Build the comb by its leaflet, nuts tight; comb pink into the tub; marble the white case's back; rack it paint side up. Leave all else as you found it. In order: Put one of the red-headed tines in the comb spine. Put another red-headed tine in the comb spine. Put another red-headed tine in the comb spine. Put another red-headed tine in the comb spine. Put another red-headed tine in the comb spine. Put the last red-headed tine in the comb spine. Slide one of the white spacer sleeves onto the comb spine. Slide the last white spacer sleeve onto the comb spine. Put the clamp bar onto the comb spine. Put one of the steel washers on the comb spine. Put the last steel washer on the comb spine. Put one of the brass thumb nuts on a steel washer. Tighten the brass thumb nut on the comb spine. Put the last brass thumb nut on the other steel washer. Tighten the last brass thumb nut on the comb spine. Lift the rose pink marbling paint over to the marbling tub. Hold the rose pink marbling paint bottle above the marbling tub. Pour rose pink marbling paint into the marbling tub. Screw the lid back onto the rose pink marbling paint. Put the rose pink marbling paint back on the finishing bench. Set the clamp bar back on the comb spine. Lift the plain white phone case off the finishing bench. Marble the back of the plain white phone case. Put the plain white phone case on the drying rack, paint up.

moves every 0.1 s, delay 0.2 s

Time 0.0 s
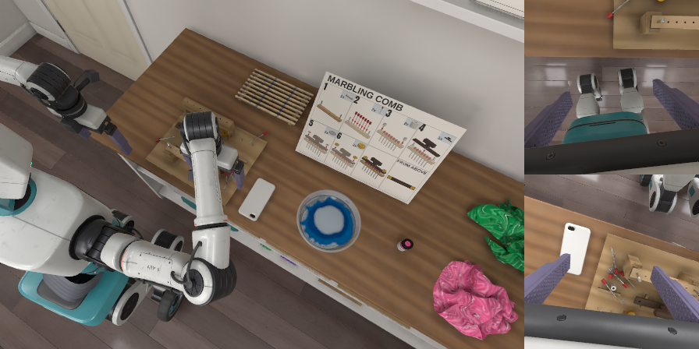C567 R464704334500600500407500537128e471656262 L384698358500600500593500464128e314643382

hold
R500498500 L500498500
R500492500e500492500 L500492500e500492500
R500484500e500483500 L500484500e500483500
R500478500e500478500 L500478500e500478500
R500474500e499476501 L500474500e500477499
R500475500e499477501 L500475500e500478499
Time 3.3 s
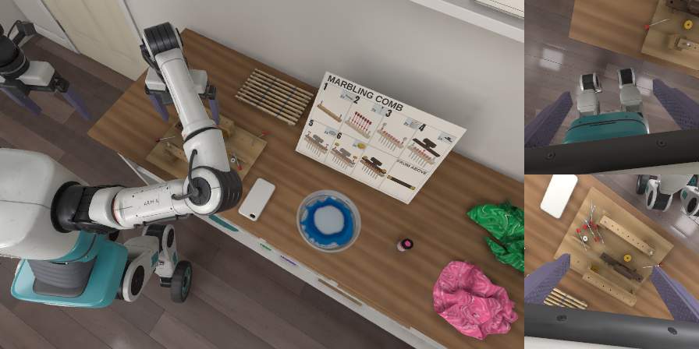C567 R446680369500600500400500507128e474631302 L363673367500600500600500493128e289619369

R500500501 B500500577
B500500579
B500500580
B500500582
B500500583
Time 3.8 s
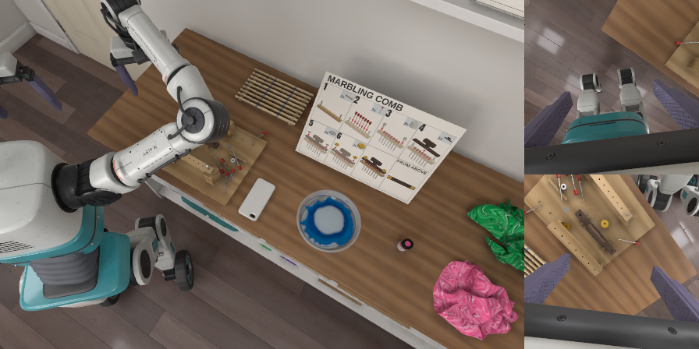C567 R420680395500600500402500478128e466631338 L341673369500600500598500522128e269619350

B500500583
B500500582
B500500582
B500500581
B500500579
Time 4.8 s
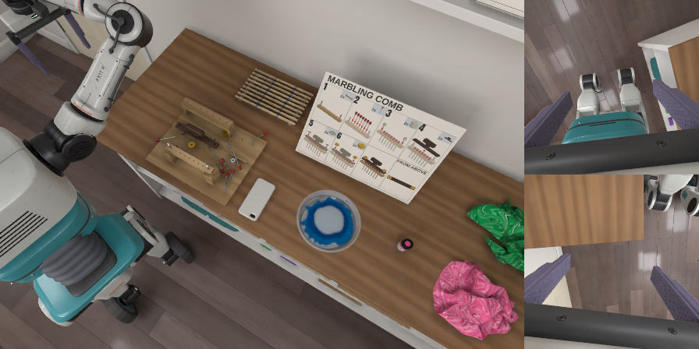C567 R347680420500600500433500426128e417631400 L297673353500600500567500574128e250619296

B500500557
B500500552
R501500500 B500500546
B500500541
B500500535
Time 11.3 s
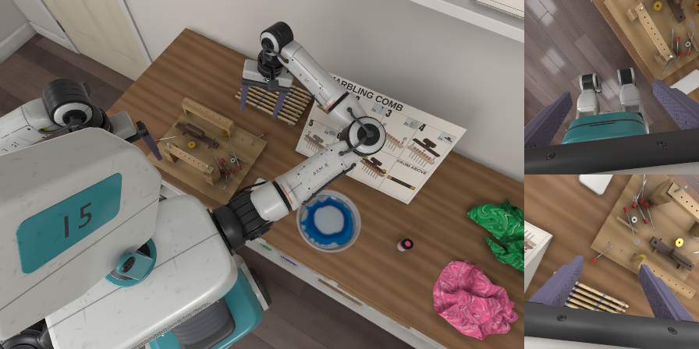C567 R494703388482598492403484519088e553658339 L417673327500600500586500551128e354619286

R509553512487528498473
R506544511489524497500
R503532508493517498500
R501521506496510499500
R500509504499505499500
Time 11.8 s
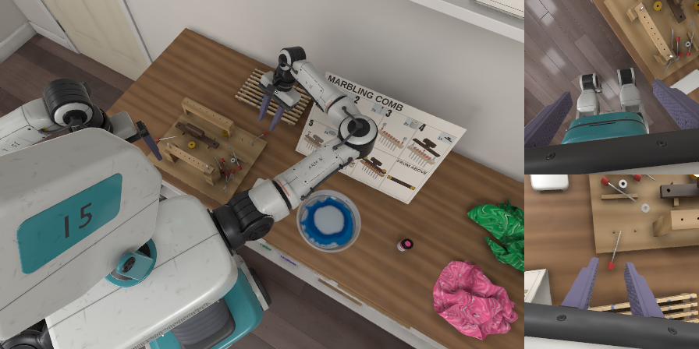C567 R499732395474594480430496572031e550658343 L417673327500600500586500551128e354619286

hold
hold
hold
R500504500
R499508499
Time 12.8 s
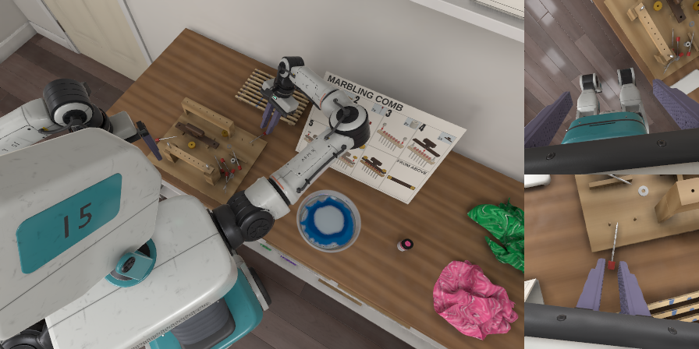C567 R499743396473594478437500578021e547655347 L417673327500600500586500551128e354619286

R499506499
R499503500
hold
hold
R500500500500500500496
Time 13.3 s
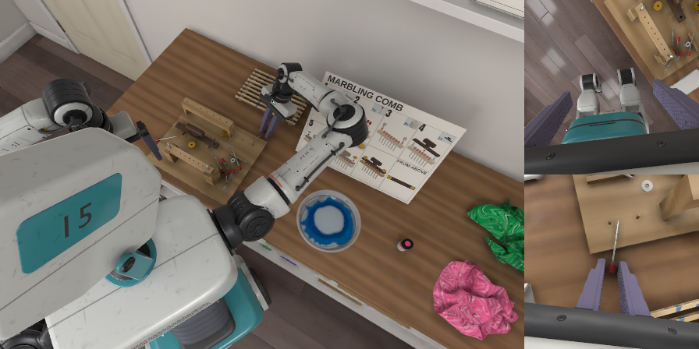C567 R498747396473594478437500578021e546656348 L417673327500600500586500551128e354619286

hold
hold
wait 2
R501500500500500500496
hold
R500500500500500500497
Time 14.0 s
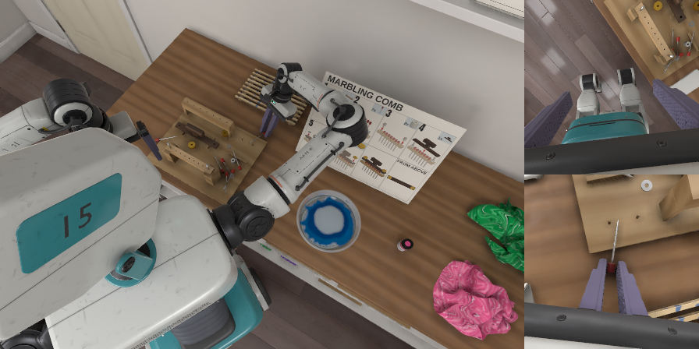C567 R498747396473594478437500578013e546656348 L417673327500600500586500551128e354619286

hold
R500500500500500500497
hold
R500500500
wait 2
R500495500
R499489500500502500500
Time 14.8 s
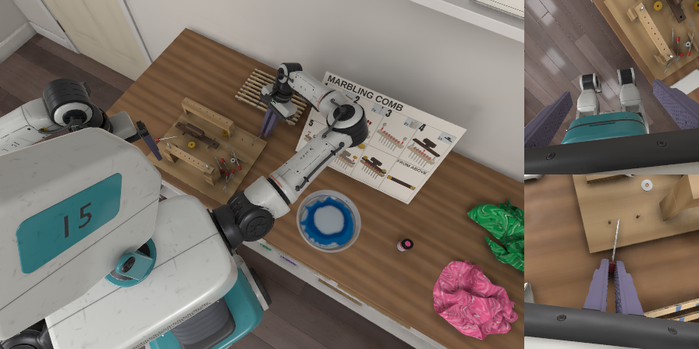C567 R498747396473594478437500578011e546656348 L417673327500600500586500551128e354619286

R496477500498508500500
R492465500496516501500
R486455501493527503500
R482451501489535504500e507496490
R479453502485539504500e503490493
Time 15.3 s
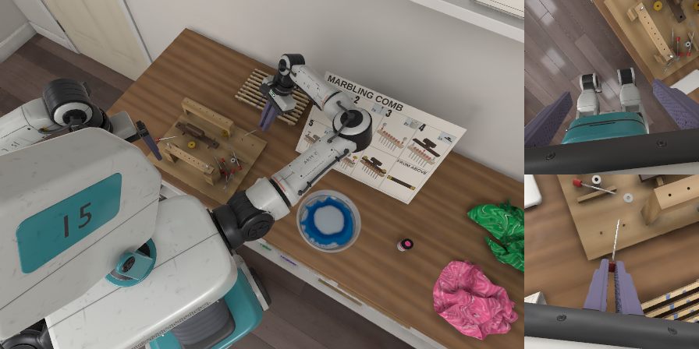C567 R496735396468592480452503588011e549656344 L417673327500600500586500551128e354619286

R477457502483541505500e503490493
R476462503481541506500
R476464503480540506500
R475467504478538507500
R474470504476537508500
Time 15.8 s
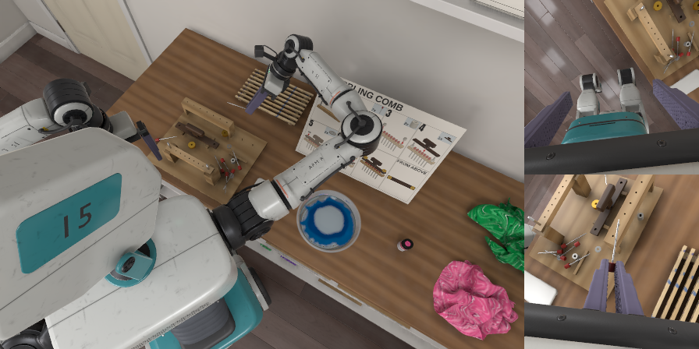C567 R484711398447583486523531592011e552652339 L417673327500600500586500551128e354619286

R475473504474536509500
R475474504473535509500
R474477504471533509500
R474479504469532510500
R474482504467530510500e495487499
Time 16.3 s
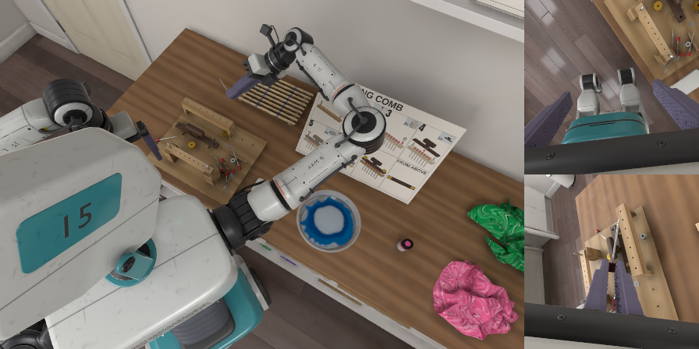C567 R470695399428569493563570534011e551645337 L417673327500600500586500551128e354619286

R475484504466528510500e494489501
R475487504466526511500e494492502
R475490503465525511500e495494502
R475493502463523511500
R475495502462521511500
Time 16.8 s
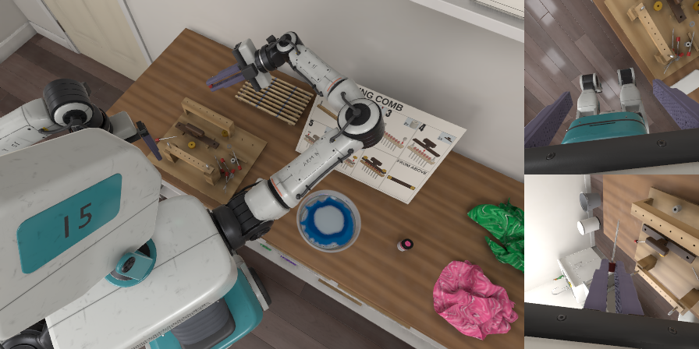C567 R454686402412548498541573445011e547638338 L417673327500600500586500551128e354619286

R475498502461519511500
R476500501460518511500
R477504501459516511500
R477508500459514511500
R478514499459512510500
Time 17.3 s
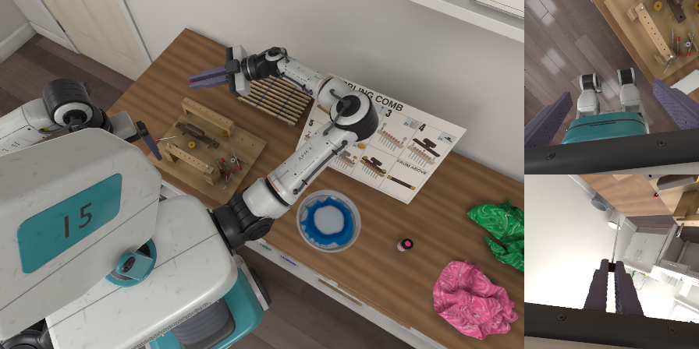C567 R442685402405531502506522403011e544638341 L417673327500600500586500551128e355619286

R479514498462509509500
R484502492470505507500
R490486486480501505500
R496464478492496503500e501481488
R501449470502492502500e504473479
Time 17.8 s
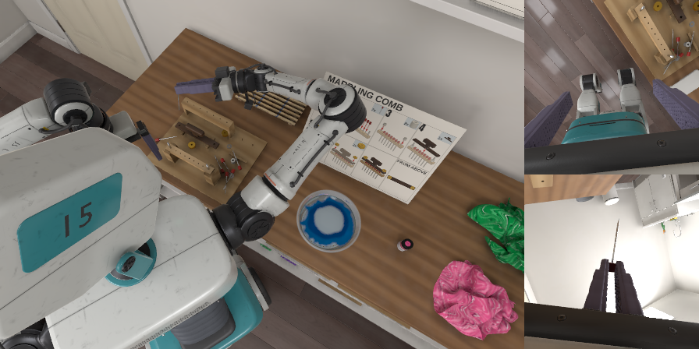C567 R431689400401517501491455411011e540642349 L417673327500600500586500551128e355619286

R503449463509489501500e505473475
R504459459512487500500
R504479458514487500500
R503501459517487500500
R502526465518488500500
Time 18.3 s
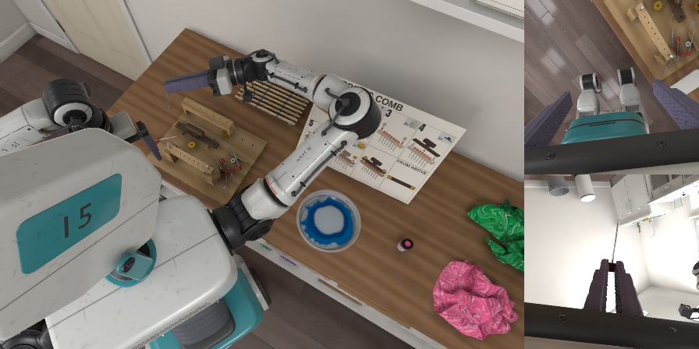C567 R432665382402516486508463407011e542630338 L417673327500600500586500551128e354619286

R500546472517491499500
R499560480515494499500
R499565486513496499500
R499560491510497499500
R499549495506498499500
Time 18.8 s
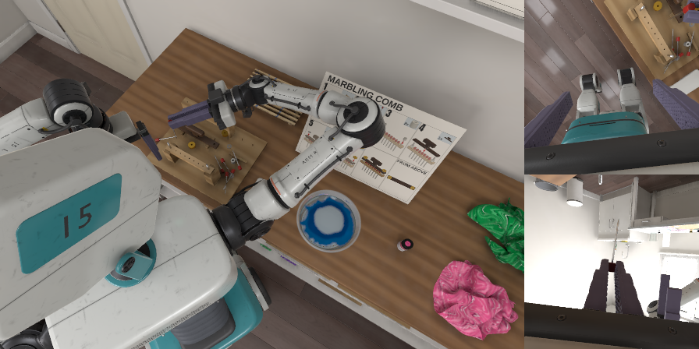C567 R432687366406523476523493403011e547637337 L417673327500600500586500551128e354619286

R500532498503500499500
R501517499
R500507500
R500502501500500499500
hold
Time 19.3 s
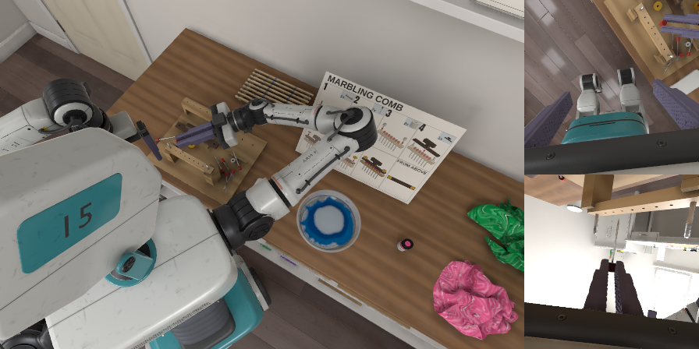C567 R432706364406525476525501403011e549653343 L417673327500600500586500551128e354619286

hold
R500500499
R500502498
R500503498
R501504498
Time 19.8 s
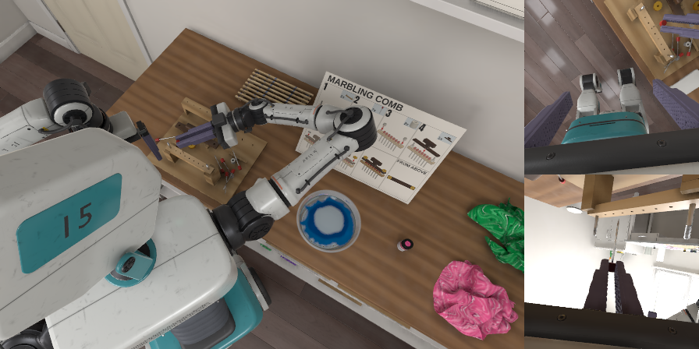C567 R432707363406526476525500403011e549652343 L417673327500600500586500551128e354619286

R501506498
R500506499
R500506500
R500505501
hold
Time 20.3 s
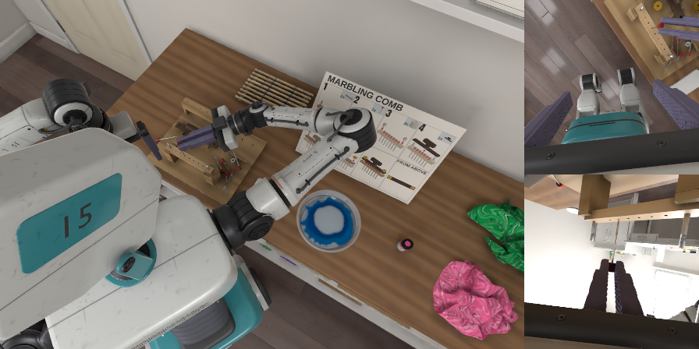C567 R432710363406526476525500403011e549654343 L417673327500600500586500551128e354619286

hold
hold
R500505500
R500512500
R500519500e497511506
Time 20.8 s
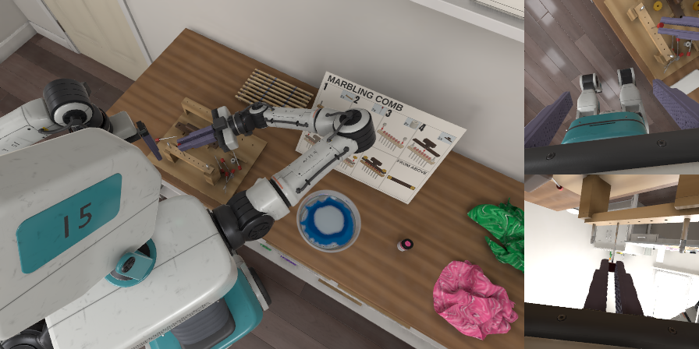C567 R432711363406526476525500403011e549656344 L417673327500600500586500551128e354619286

R500523500e495511508
R500523500e496510507
R500520500500500499506e494507508
R499513500
R499507500
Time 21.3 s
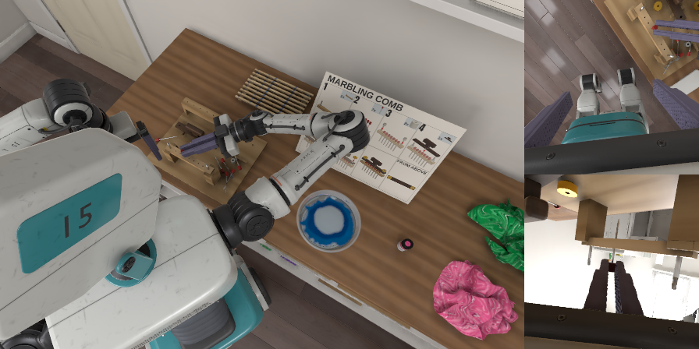C567 R432722363407526476525500403011e547661347 L417673327500600500586500551128e354619286

hold
R500501501
hold
hold
hold
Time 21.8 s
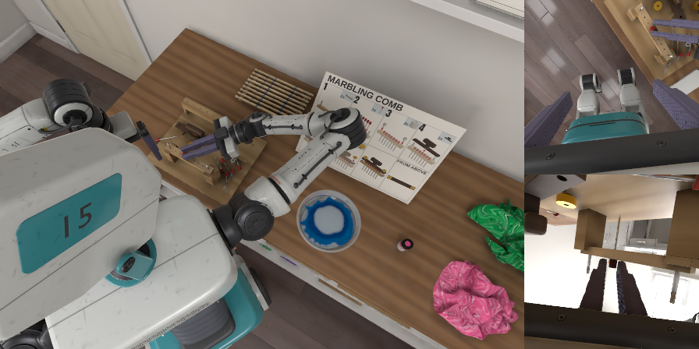C567 R432724363407526476525500403017e546661348 L417673327500600500586500551128e354619286

hold
R500497499
R500492499
R500482500
R500473500
R499467500e506485490
R499466500e500474494
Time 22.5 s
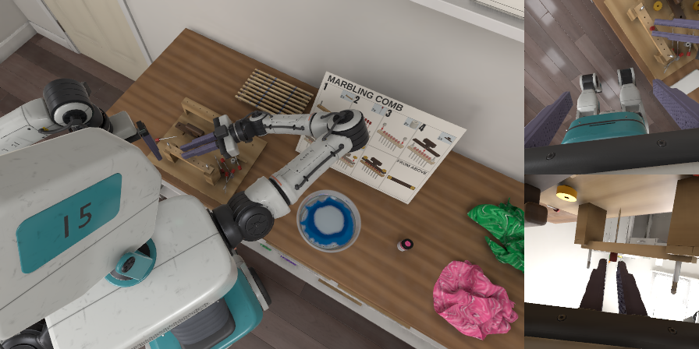C567 R432719363407526476525500403017e549661344 L417673327500600500586500551128e354619286

R500473500
R500482499
R500490500
hold
hold
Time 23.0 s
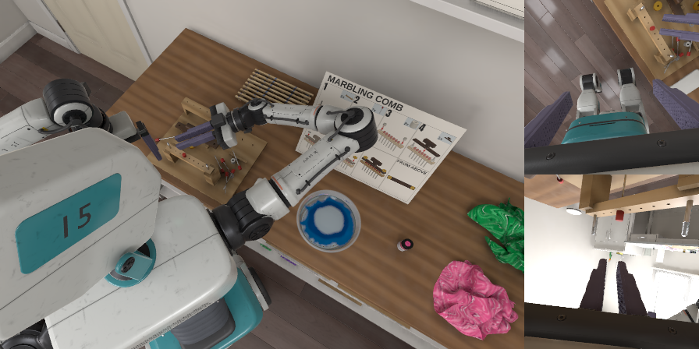C567 R432705363407527476525500403017e549651342 L417673327500600500586500551128e354619286

hold
R500500500501499500500
R500500500504498500500
R501500500510496501500
R503501501518494502500
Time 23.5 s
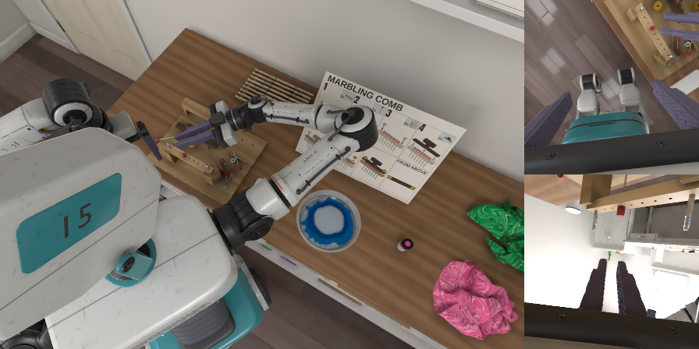C567 R432704363407527475526501404017e549651342 L417673327500600500586500551128e354619286

R504502503526491503500
R504503505532488503500e505510497
R505504508538486503500e504513498
R507506513544484502500e505513497
R508506519548483502500e504514498
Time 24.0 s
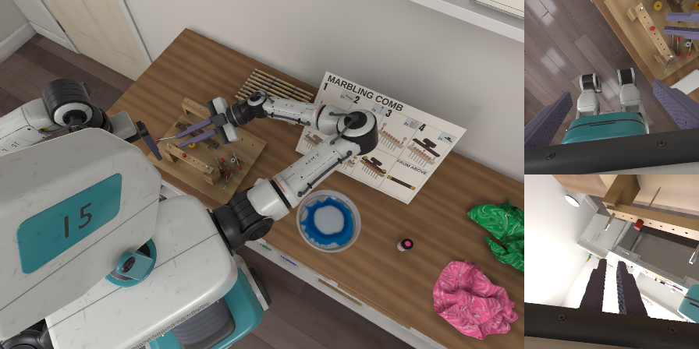C567 R433705364410534474540545420017e551653341 L417673327500600500586500551128e354619286

R509506524551482501500e505515497
R510506530552482500500e503514498
R511504536553482498500e502515499
R512501541552483495500
R513497545550484494500
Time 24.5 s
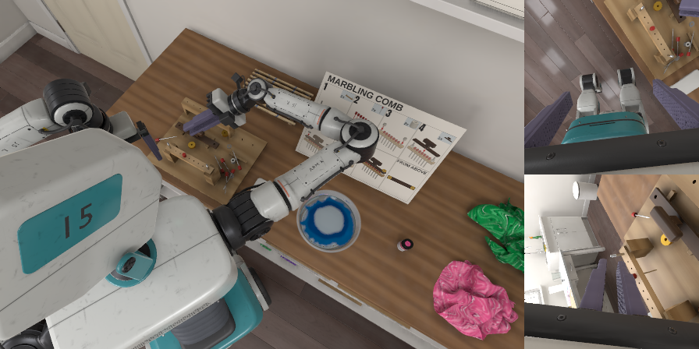C567 R438709377416553486553585505017e553661340 L417673327500600500586500551128e354619286

R513495544546485492500e501515500
R513491543542488491500e499515502
R513489541537490491500e499512502
R512489535531492491500e499510501
R510490529525494492500e499505502
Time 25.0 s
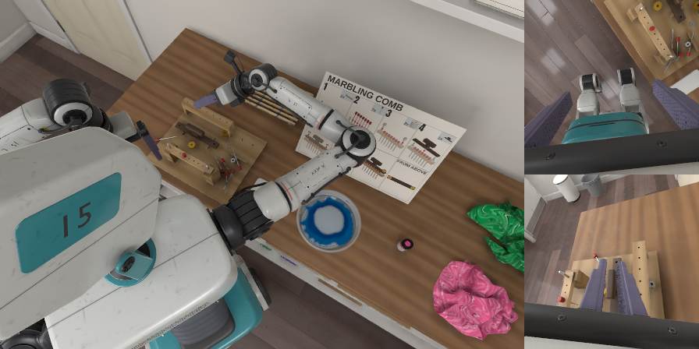C567 R446705403425563519547531583017e553671341 L417673327500600500586500551128e354619286

R508492522518496494500e499504501
R505493514512498497500e500503499
R502498506
R500500501501500499500
R500500500
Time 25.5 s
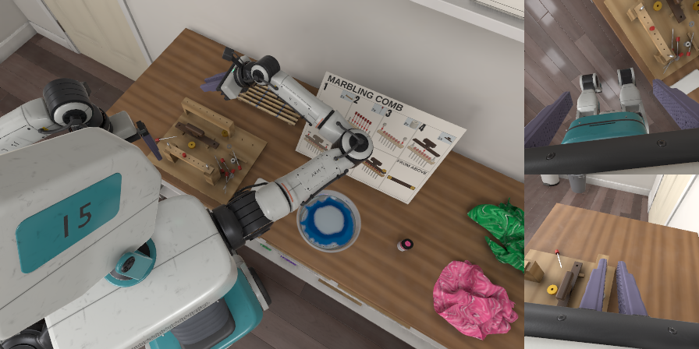C567 R450701413429562533542500591017e552674341 L417673327500600500586500551128e354618286

hold
hold
R499500500497502501500
R498500500492505503500
R495501499485509505500
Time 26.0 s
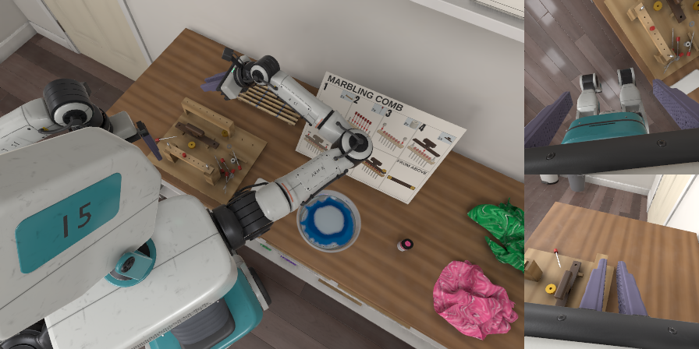C567 R450701413429562533543500591017e552674341 L417673327500600500586500551128e354618286

R491504498476514507500
R486507497469518508500
R482510495464519508500
R478513491462519506500
R474516488461519504500
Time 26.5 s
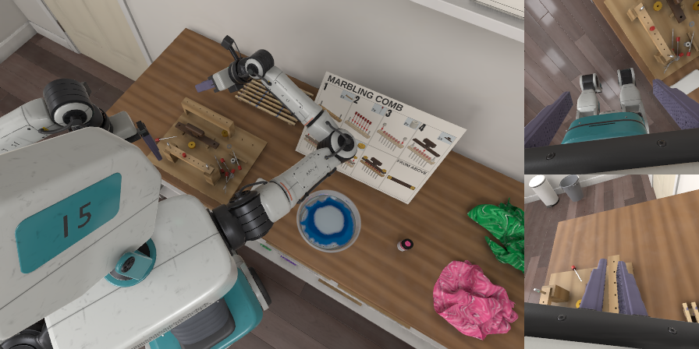C567 R444704412428567521562547563017e543686349 L417673327500600500586500551128e354618286

R470517485461518500500
R467518482461517497500
R465519480462517493500
R464520478463516488500
R464519476467515483500
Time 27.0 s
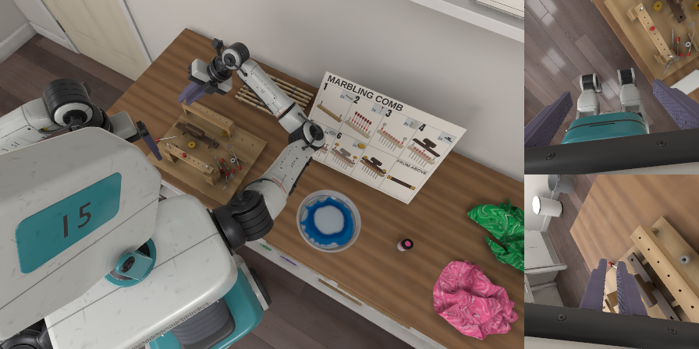C567 R427714403433574492574567493017e523693361 L417673327500600500586500551128e354618286

R466519476471515479500
R470520478476517475500
R473520481481518472500
R476519484488519470500
R479519487494520468500
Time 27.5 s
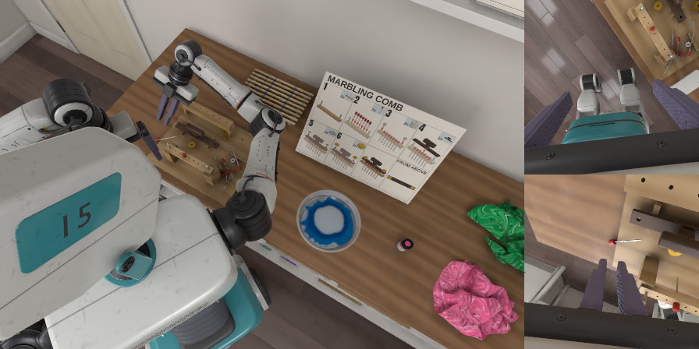C567 R411724392456584468582522447017e500692370 L417673327500600500586500551128e354618286

R483518492501522467500e449478500
R486517496507524468500e452471498
R489515500511525471500
R491513503514524476500
R494511504513519482500
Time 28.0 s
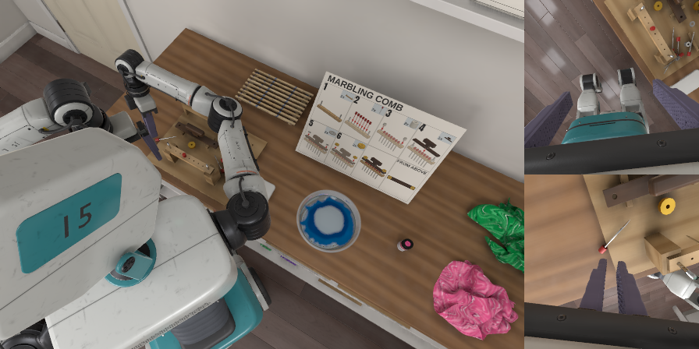C567 R401734387500597475551479417017e470681371 L417673327500600500586500551128e354619286

R496508503510513488500
R498504502506507494500
R499502501503502498500
hold
hold
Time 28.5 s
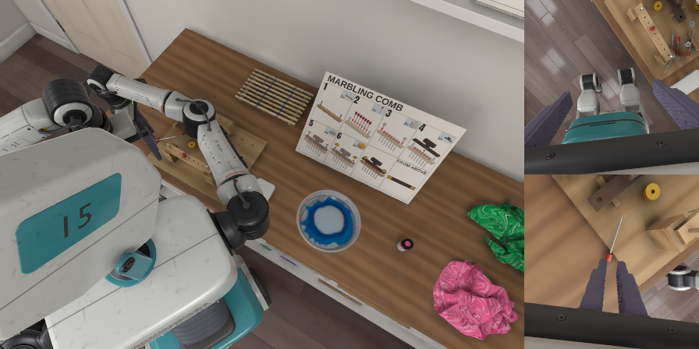C567 R398738388520597490522486404017e454677365 L417673327500600500586500551128e354619286

R500500499499501500500
R501503500499505500500
R501507501500508500500
R501512502500511500500
R501514502499512500500
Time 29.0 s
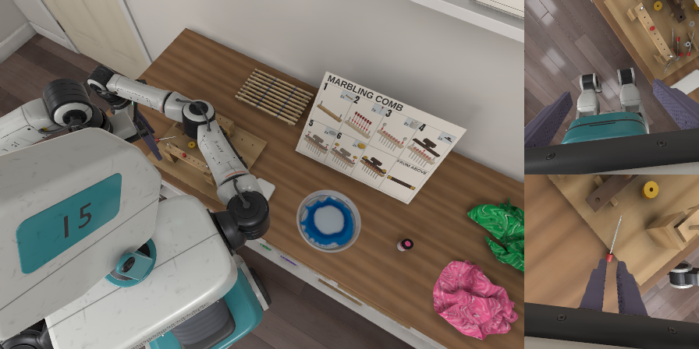C567 R399739388520597489518485403017e453677365 L417673327500600500586500551128e354619286

R501514500499508500500
R501513499
R501510500
R501507500
hold
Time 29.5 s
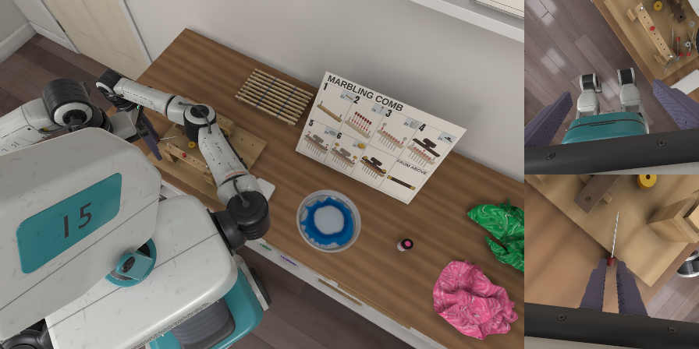C567 R399746388519597486504485401017e454681365 L417673327500600500586500551128e354619286

hold
hold
R500500500500500500496
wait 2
R500500500500500500497
hold
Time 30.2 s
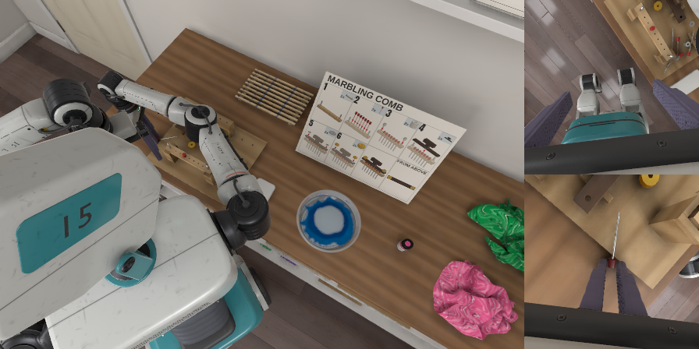C567 R399747388519597486504485401013e454682365 L417673327500600500586500551128e354619286

R500500500500500500497
hold
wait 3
R500496500500500501500
R500491499499500503500
R502482498498500508500
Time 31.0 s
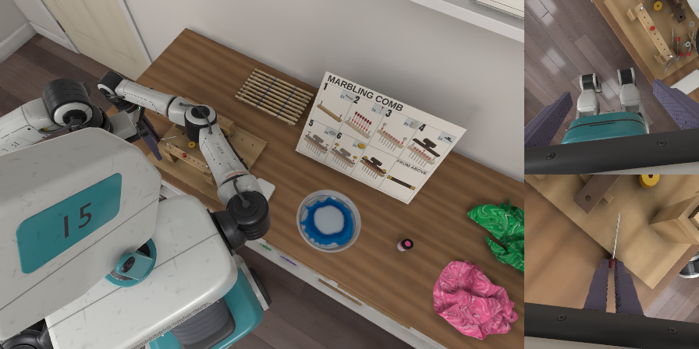C567 R399747388519597486504485401011e454682365 L417673327500600500586500551128e354619286

R506474497497500513500
R512467495496499520500
R516462493494498525500
R519457492494499528500
R520455491495499529500
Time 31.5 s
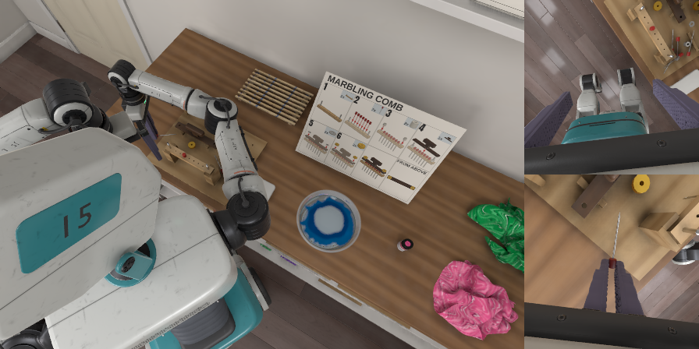C567 R402736387499598482508482402011e472682371 L416673327500600500586500551128e354619286

R520454491495499529500
R521455491495499530500
R522460487496499530500
R524467483497499530500
R526477476498499530500e573496459
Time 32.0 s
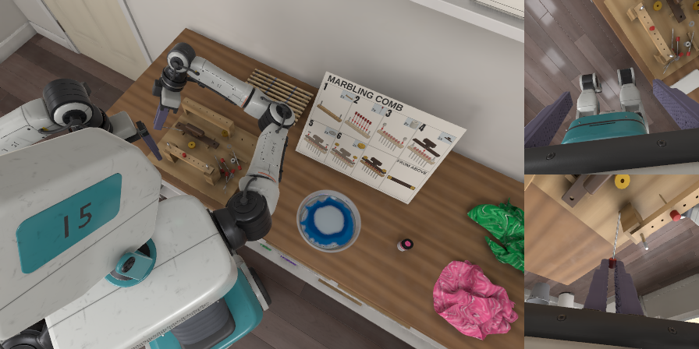C567 R413712382449582474520482404011e510686369 L417673327500600500586500551128e354619286

R527486470498500529500e576474450
R525493471498501525500e562461451
R522497476499501521500e544454459
R519500478499501519500
R518504481499502517500
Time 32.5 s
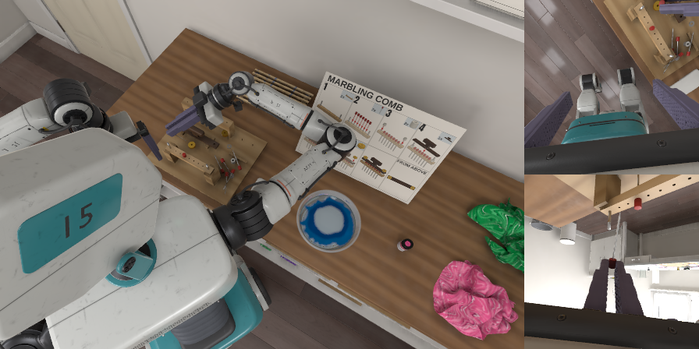C567 R427701368415544472527492404011e547678347 L417673327500600500586500551128e354619286

R515508485500502514500
R510509492501501509500
R504509496500500504500
R501506499
hold
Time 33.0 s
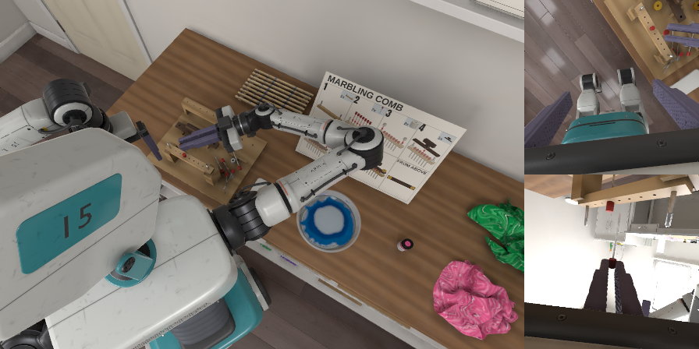C567 R436703359405519475525500403011e556661335 L417673327500600500586500551128e354619286

hold
hold
R499501500
R499501501501500501500
R499502503
R499504503501500501500
